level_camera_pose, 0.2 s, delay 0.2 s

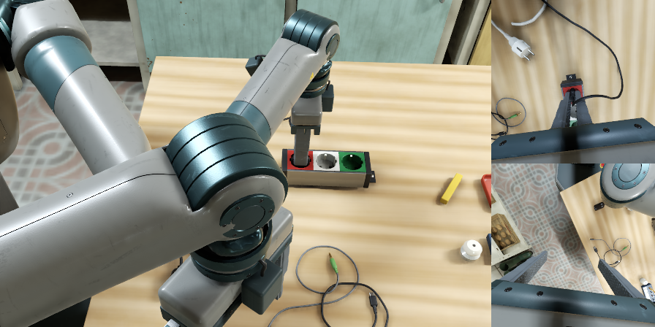R -17 549 245, 0 100 0, 60 0 80, 128. L 95 743 678, 1 100 1, 5 -1 100, 12. Camera 801, -1 75 66, 100 1 0
R496637311500600500560500580128 L524686420501600501505499600012

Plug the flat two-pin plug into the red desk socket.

L524686419500600500506500600000
